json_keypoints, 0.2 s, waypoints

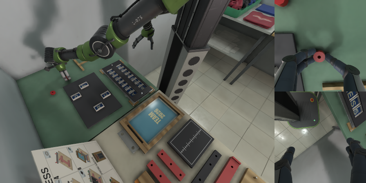R 81 -222 957, 22 0 -98, 98 0 22, 126, tips 0 -75 146, 12 74 147, -12 74 147. L 646 -82 868, 0 0 -100, 38 -93 0, 21, tips 0 19 144, 12 -19 146, -12 -19 146. Base. Camera 300 590 1534, -14 -57 -81, -98 18 4
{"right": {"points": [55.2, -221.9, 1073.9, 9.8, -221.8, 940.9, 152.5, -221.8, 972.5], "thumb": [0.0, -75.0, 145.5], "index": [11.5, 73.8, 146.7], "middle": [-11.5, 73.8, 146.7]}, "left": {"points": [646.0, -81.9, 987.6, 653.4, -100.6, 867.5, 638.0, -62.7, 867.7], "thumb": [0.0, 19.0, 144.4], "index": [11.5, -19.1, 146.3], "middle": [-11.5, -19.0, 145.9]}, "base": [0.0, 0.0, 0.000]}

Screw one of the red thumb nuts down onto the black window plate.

{"right": {"points": [54.2, -222.0, 1073.3, 9.7, -222.0, 940.1, 152.1, -222.0, 972.5], "thumb": [0.0, -74.8, 145.6], "index": [11.5, 73.6, 146.8], "middle": [-11.5, 73.6, 146.8]}, "left": {"points": [633.7, -89.7, 1017.6, 639.1, -102.2, 897.6, 629.0, -77.0, 897.6], "thumb": [0.0, 8.6, 141.2], "index": [11.5, -9.9, 143.6], "middle": [-11.5, -10.0, 143.9]}, "base": [0.1, 0.2, 0.000]}
